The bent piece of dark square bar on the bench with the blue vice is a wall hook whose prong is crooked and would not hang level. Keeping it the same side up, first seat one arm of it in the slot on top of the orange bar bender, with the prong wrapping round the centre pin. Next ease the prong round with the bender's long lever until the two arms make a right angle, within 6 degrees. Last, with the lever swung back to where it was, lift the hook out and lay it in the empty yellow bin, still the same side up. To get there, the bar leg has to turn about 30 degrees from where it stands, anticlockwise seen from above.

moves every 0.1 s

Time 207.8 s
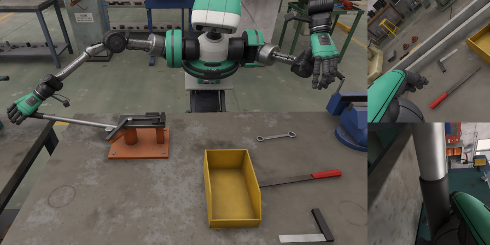C539 R317663453428569501485485402021t516528625i521564625m504565625r488565622l473567609e418600518 L605595426500600500499500600096t515512623i521394624m504394625r487393622l472396602e635614490

hold
Rt498520495
hold
hold
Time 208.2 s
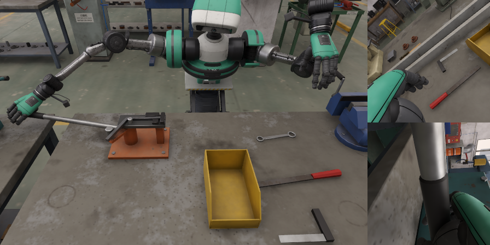C539 R317663453428569501485485402021t516528625i521564625m504565625r488565622l473567609e418600518 L605595426500600500499500600096t515512623i521394624m504394625r487393622l472396602e635614490

Rt498520495
hold
hold
R502501488
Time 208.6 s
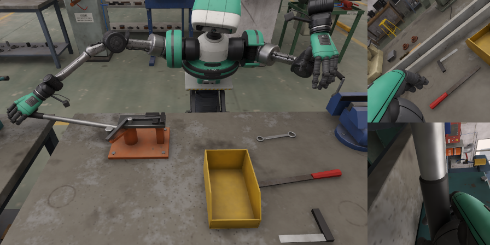C539 R317663453428569501485485402021t516529624i521564625m504565625r488565622l473567609e418600518 L605595426500600500499500600096t515512623i521394624m504394625r487393622l472396602e635614490

hold
Rt498520495
hold
hold
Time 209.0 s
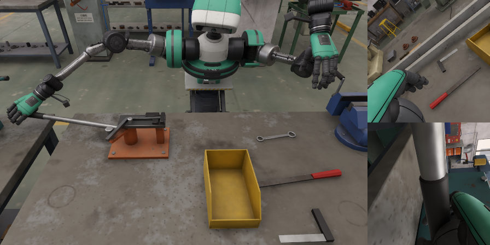C539 R317663453428569501485485402021t516529624i521564625m504565625r488565622l473567609e418600518 L605595426500600500499500600096t515512623i521394624m504394625r487393622l472396602e635614490

hold
hold
hold
hold
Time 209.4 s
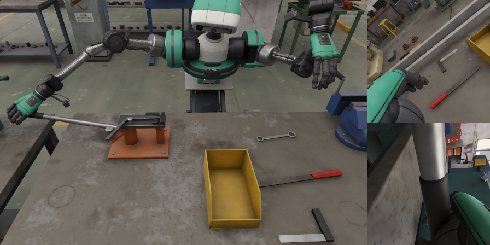C539 R317663453428569501485485402021t516529624i521564625m504565625r488565622l473567609e418600518 L605595426500600500499500600096t515512623i521394624m504394625r487393622l472396602e635614490

hold
Rt498521495
hold
hold
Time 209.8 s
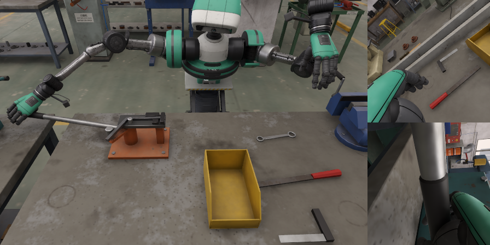C539 R317663453428569501485485402021t516529624i521564625m504565625r488565622l473567609e418600518 L605595426500600500499500600096t515512623i521394624m504394625r487393622l472396602e635614490

Rt499521495
hold
hold
hold
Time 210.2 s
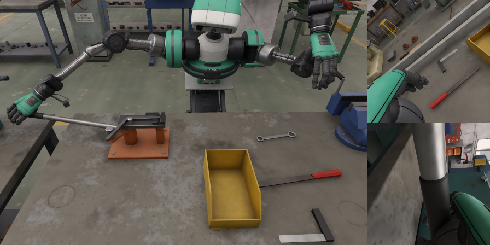C539 R317663453428569501485485402020t516529624i521564625m504565625r488565622l473567609e418600518 L605595426500600500499500600096t515512623i521394624m504394625r487393622l472396602e635614490

hold
R502501488
hold
hold
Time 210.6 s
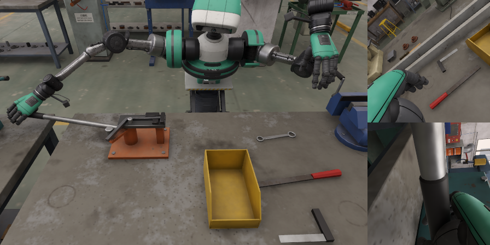C539 R317663453428569501485485402020t516529624i521564625m504565625r488565622l473567609e418600518 L605595426500600500499500600096t515512623i521394624m504394625r487393622l472396602e635614490

hold
Rt499520494
R502501487502502500500
Re506499489
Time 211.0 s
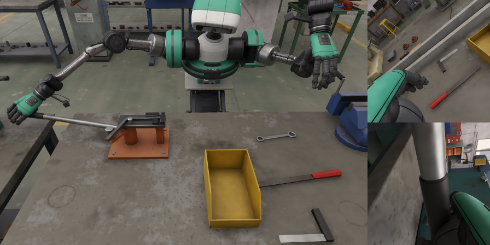C539 R317664453428569501485485402020t516530624i521564625m504565625r488565622l473567609e418600518 L605595426500600500499500600096t515512623i521394624m504394625r487393622l472396602e635614490

hold
hold
hold
Rt499520495
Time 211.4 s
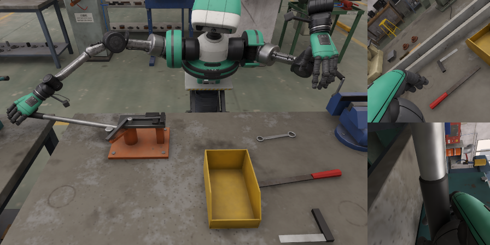C539 R317664453428570500485485402020t516530624i521564625m504565625r488565622l473567609e417600519 L605595426500600500499500600096t515512623i521394624m504394625r487393622l472396602e635614490

hold
hold
hold
hold
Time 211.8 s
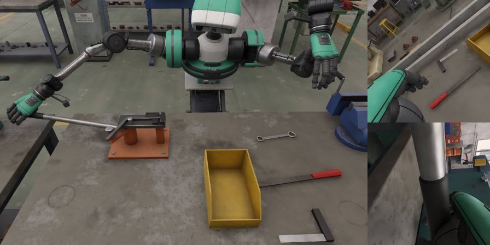C539 R317664453428570500485485402020t516529624i521564625m504565625r488565622l473567609e417600519 L605595426500600500499500600096t515512623i521394624m504394625r487393622l472396602e635614490

hold
hold
Rt499520496
hold
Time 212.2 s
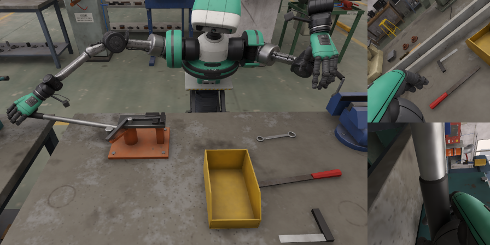C539 R317664453428570500485485402020t516529624i521564625m504565625r488565622l473567609e418600519 L605595426500600500499500600096t515512623i521394624m504394625r487393622l472396602e635614490

hold
hold
hold
hold
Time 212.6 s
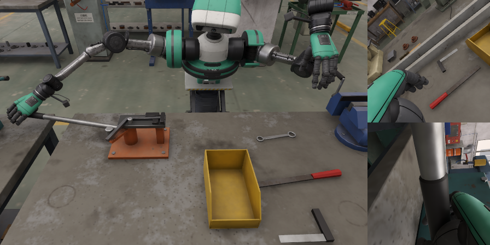C539 R317664453428570500485485402021t515528625i521564625m504565625r488565622l473567609e417600519 L605595426500600500499500600096t515512623i521394624m504394625r487393622l472396602e635614490

hold
Rt500522494
hold
hold
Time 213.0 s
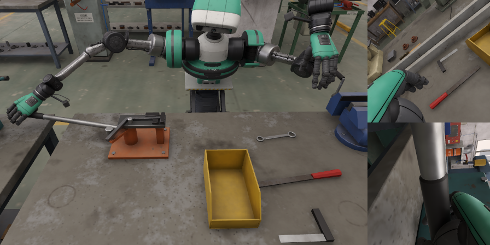C539 R317664453428570500485485402020t516529624i521564625m504565625r488565622l473567609e417600519 L605595426500600500499500600096t515512623i521394624m504394625r487393622l472396602e635614490

hold
hold
hold
hold
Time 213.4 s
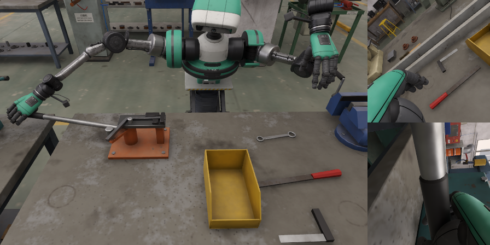C539 R317664453428570500485485402020t516530624i521564625m504565625r488565622l473567609e417600519 L605595426500600500499500600096t515512623i521394624m504394625r487393622l472396602e635614490

hold
hold
R502501487
Rt499520495
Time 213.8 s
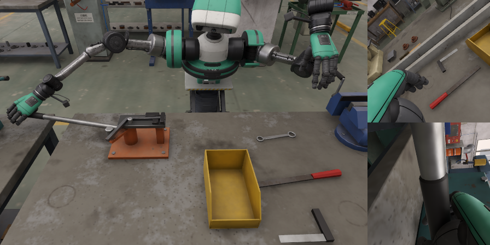C539 R317664453428570500485485402020t516530624i521564625m504565625r488565622l473567609e418600519 L605595426500600500499500600096t515512623i521394624m504394625r487393622l472396602e635614490

hold
hold
hold
hold
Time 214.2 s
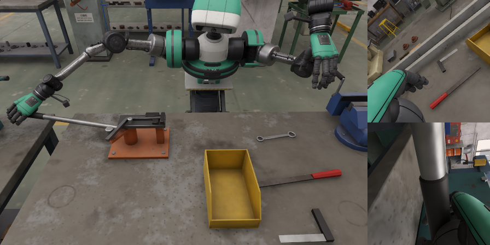C539 R317664453428570500485485402020t516529624i521564625m504565625r488565622l473567609e418600519 L605595426500600500499500600096t515512623i521394624m504394625r487393622l472396602e635614490

hold
hold
hold
hold
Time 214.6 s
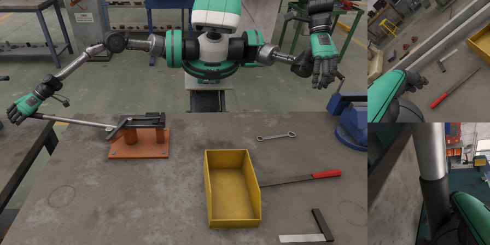C539 R317664453428570500485485402020t516529624i521564625m504565625r488565622l473567609e418600519 L605595426500600500499500600096t515512623i521394624m504394625r487393622l472396602e635614490

Rt499520495
hold
hold
hold
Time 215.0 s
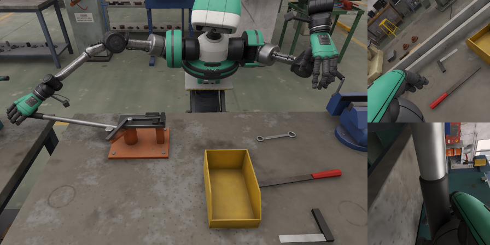C539 R317664453428570500485485402020t516529624i521564625m504565625r488565622l473567609e418600518 L605595426500600500499500600096t515512623i521394624m504394625r487393622l472396602e635614490

hold
R501501487t499519495
hold
hold
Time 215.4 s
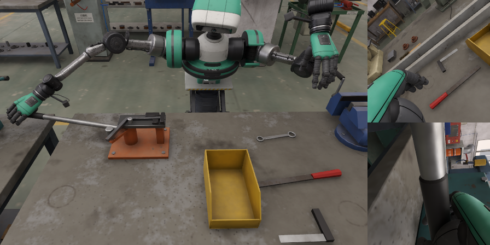C539 R317664452428570500485485402020t516529624i521564625m504565625r488565622l473567609e418600518 L605595426500600500499500600096t515512623i521394624m504394625r487393622l472396602e635614490

hold
hold
R502501488
Rt499521495
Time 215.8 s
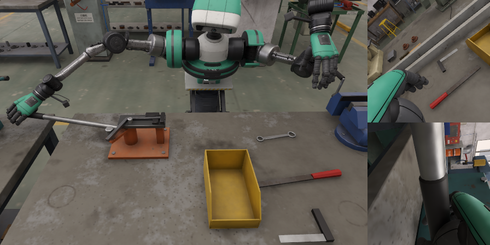C539 R317663452428569500485485402021t516528624i521564625m504565625r488565622l473567609e417600519 L605594426500600500499500600096t515512623i521394624m504394625r487393622l472396602e635614490

hold
hold
Rt500521495
hold
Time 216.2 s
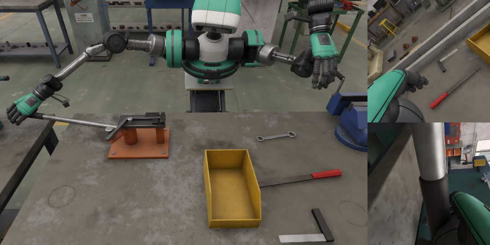C539 R317663452428569500485485402021t516529624i521564625m504565625r488565622l473567609e417600519 L605595426500600500499500600096t515512623i521394624m504394625r487393622l472396602e635614490

hold
hold
R502501487
hold
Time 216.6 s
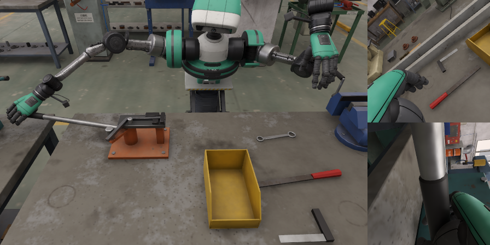C539 R317663452428569500485485402021t516528624i521564625m504565625r488565622l473567609e417600518 L605594426500600500499500600096t515512623i521394624m504394625r487393622l472396602e635614490

Rt499522494
hold
R502501488502503500500t499522494
hold
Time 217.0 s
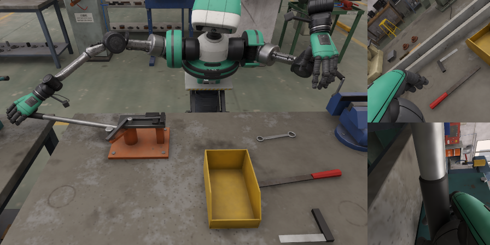C539 R317663452428569500486484402020t516529624i521564625m504565625r488565622l473567609e417601519 L605595426500600500499500600096t515512623i521394624m504394625r487393622l472396602e635614490

hold
hold
R502501487
hold
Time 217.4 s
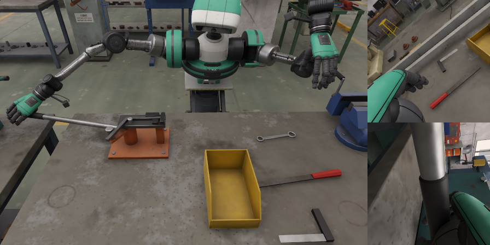C539 R317663452428569500485485402020t516529624i521564625m504565625r488565622l473567609e417601519 L605595426500600500499500600096t515512623i521394624m504394625r487393622l472396602e635614490

hold
hold
hold
hold
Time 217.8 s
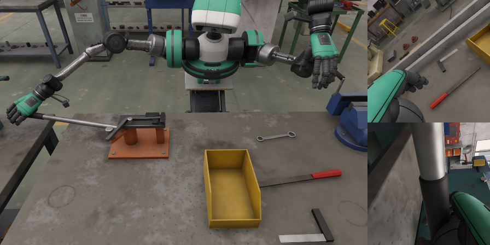C539 R317663452428569500485484402020t516529624i521564625m504565625r488565622l473567609e417601519 L605594426500600500499500600096t515512623i521394624m504394625r487393622l472396602e635614490

hold
hold
hold
hold
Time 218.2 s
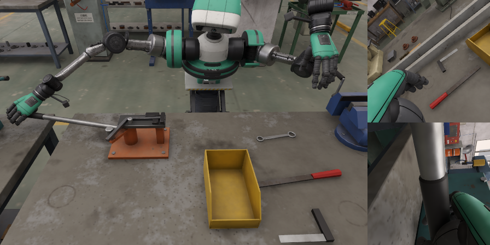C539 R317663452428569500485484402020t516529624i521564625m504565625r488565622l473567609e417601519 L605594426500600500499500600096t515512623i521394624m504394625r487393622l472396602e635614490

Rt499522495
hold
hold
hold
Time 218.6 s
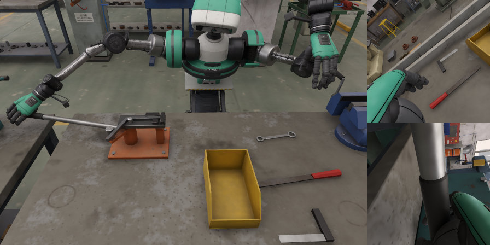C539 R317663452428569500485484402021t516528625i521564625m504565625r488565622l473567609e417601519 L605594426500600500499500600096t515512623i521394624m504394625r487393622l472396602e635614490

hold
hold
hold
hold
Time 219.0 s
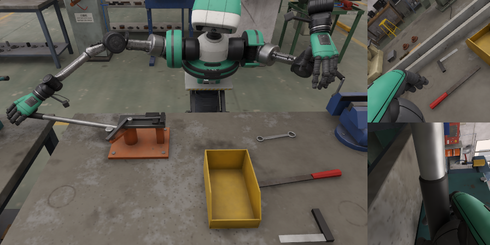C539 R317663452428569500486484402021t516528625i521564625m504565625r488565622l473567609e417601519 L605595426500600500499500600096t515512623i521394624m504394625r487393622l472396602e635614490

hold
R502501487
hold
hold
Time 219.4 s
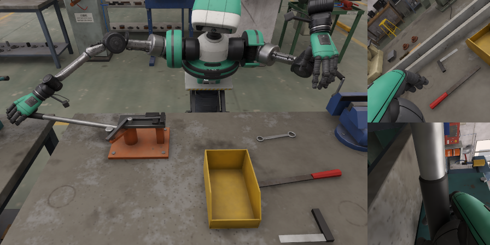C539 R317663452428569500486484402021t516528625i521564625m504565625r488565622l473567609e417601519 L605594426500600499499501600096t515512623i521394624m504394625r487393622l472396602e635614490

Rt499523494
hold
Rt499524494
hold
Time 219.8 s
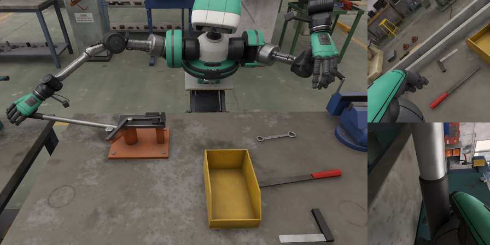C539 R317663452428569499486484402021t516528625i521564625m504565625r488565622l473567609e417601519 L605594427500600499499501600096t515512623i521394624m504394625r487393622l472396602e635614490

hold
Rt499524493
hold
hold
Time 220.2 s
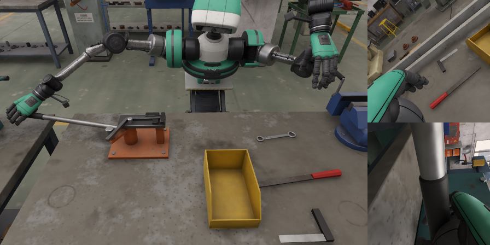C539 R317663452428569500486484402020t517529624i521564625m504565625r488565622l473567609e417601519 L605594426500600499499501600096t515512623i521394624m504394625r487393622l472396602e635614490

R502501487
Rt499523494
hold
hold
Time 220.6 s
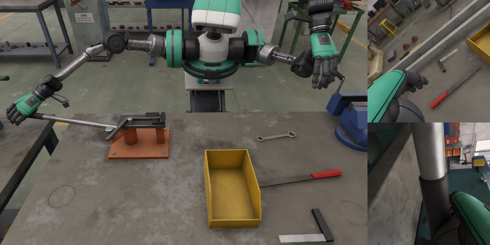C539 R317663452428569500485484402020t517529624i521564625m504565625r488565622l473567609e417601519 L605594427500600499499501600096t515512623i521394624m504394625r487393622l472396602e635614490

Rt499523494
hold
hold
hold
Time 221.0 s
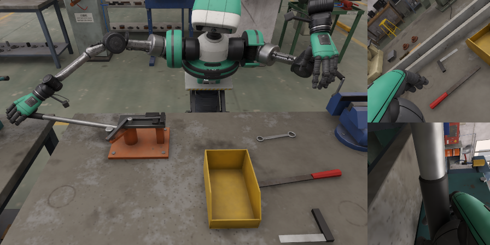C539 R317663452428569500486484402020t517529624i521564625m504565625r488565622l473567609e417601519 L605594427500600499499501600096t515512623i521394624m504394625r487393622l472396602e635614490

hold
hold
hold
hold
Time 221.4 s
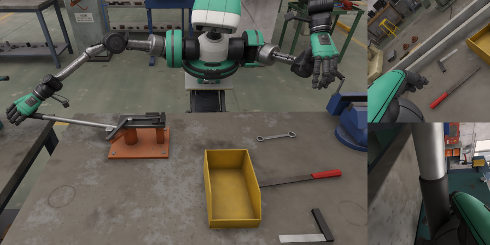C539 R317663452428569500486484402020t517529624i521564625m504565625r488565622l473567609e417601519 L605594427500600499499501600096t515512623i521394624m504394625r487393622l472396602e635614490

hold
R502501487
hold
hold
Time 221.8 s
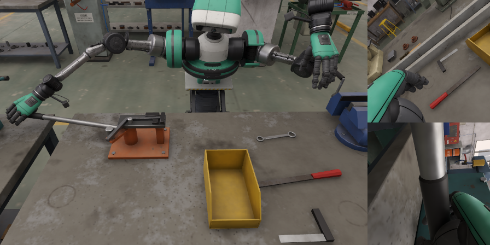C539 R317663452428569500486484402020t517529624i521564625m504565625r488565622l473567609e417601519 L605594427500600499499501600096t515512623i521394624m504394625r487393622l472396602e635614490

hold
hold
hold
hold
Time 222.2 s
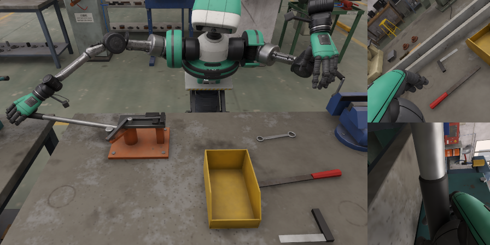C539 R317663452428569500486484402020t517529624i521564625m504565625r488565622l473567609e417601519 L605594427500600499499501600096t515512623i521394624m504394625r487393622l472396602e635614490

hold
hold
hold
Rt498523494
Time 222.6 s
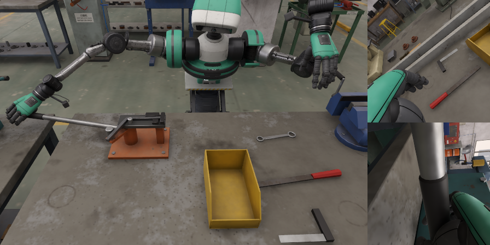C539 R317663452428569500486484402020t517529624i521564625m504565625r488565622l473567609e417601519 L605594427500600499499501600096t515512623i521394624m504394625r487393622l472396602e635614490

hold
hold
hold
hold
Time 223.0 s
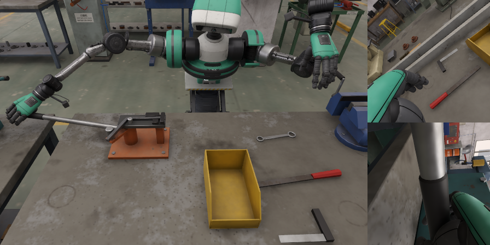C539 R317663452428569500486484402020t517529624i521564625m504565625r488565622l473567609e417601519 L605594427500600499499501600096t515512623i521394624m504394625r487393622l472396602e635614490

hold
hold
hold
hold
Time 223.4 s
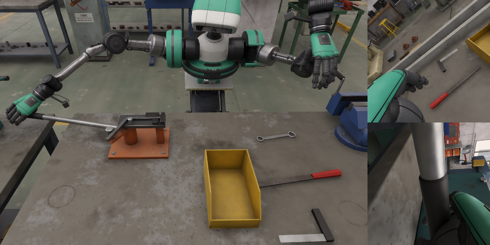C539 R317663452428569500486484402020t517529624i521564625m504565625r488565622l473567609e417601519 L605594427500600499499501600096t515512623i521394624m504394625r487393622l472396602e635614490

hold
R502501487
hold
hold
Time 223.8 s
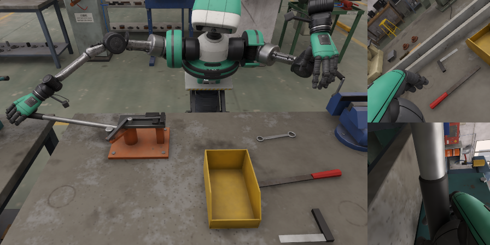C539 R317663452428569500486484402020t517529624i521564625m504565625r488565622l473567609e417601518 L605594427500600499499501600096t515512623i521394624m504394625r487393622l472396602e635614490

hold
hold
hold
hold
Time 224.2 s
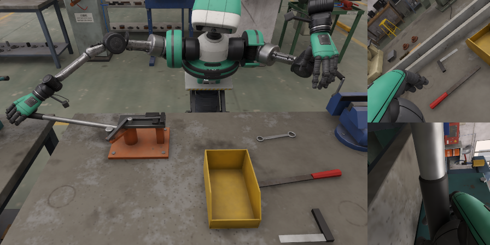C539 R317663452427569499486484402020t517529624i521564625m504565625r488565622l473567609e417601518 L605594427500600499499501600096t515512623i521394624m504394625r487393622l472396602e635614490

hold
hold
hold
hold
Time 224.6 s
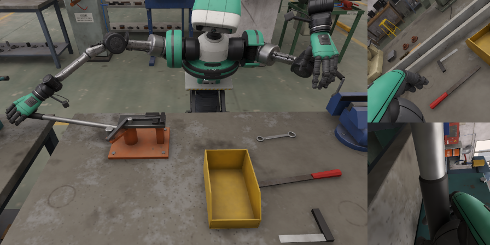C539 R317663452427569499486484402020t517529624i521564625m504565625r488565622l473567609e417601518 L605594427500600499499501600096t515512623i521394624m504394625r487393622l472396602e635614490

hold
hold
hold
hold
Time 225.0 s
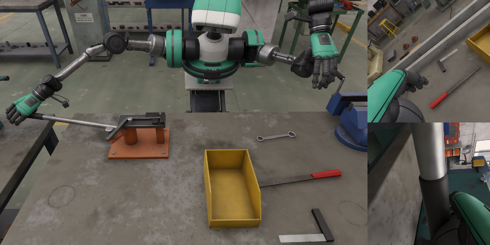C539 R317663452428569499486484402020t517529624i521564625m504565625r488565622l473567609e417601518 L605594427500600499499501600096t515512623i521394624m504394625r487393622l472396602e635614490

hold
hold
hold
hold
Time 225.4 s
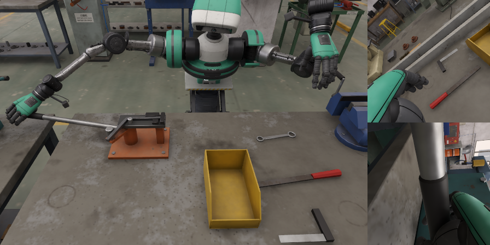C539 R317663452428569500486484402020t517529624i521564625m504565625r488565622l473567609e417601518 L605594427500600499499501600096t515512623i521394624m504394625r487393622l472396602e635614490

hold
hold
hold
R502501488502502500500
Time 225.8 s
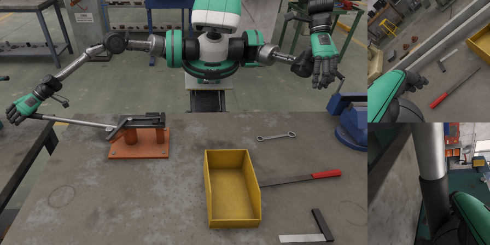C539 R317663452428569500486484402020t517529624i521564625m504565625r488565622l473567609e417601518 L605594426500600499499501600096t515512623i521394624m504394625r487393622l472396602e635614490

hold
hold
R502501488503503499500
hold
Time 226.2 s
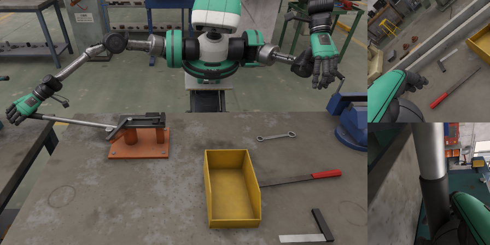C539 R317663452428569499486484402020t517529624i521564625m504565625r488565622l473567609e417601519 L605595426500600500499500600096t515512623i521394624m504394625r487393622l472396602e635614490

hold
R502501488
Rt498522494
hold
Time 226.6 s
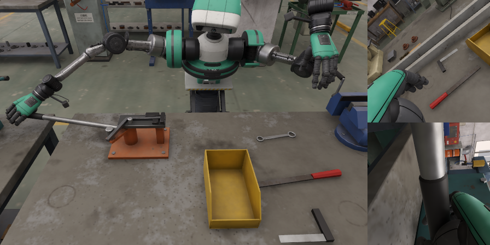C539 R317663452428569499486484402020t517529624i521564625m504565625r488565622l473567609e417601518 L605595426500600500499500600096t515512623i521394624m504394625r487393622l472396602e635614490

hold
hold
hold
hold
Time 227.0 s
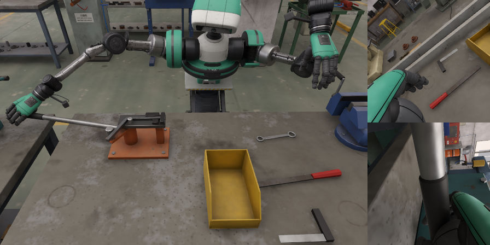C539 R317663452428569499486484402020t517529624i521564625m504565625r488565622l473567609e417601518 L605595426500600500499500600096t515512623i521394624m504394625r487393622l472396602e635614490

hold
hold
hold
R502501488
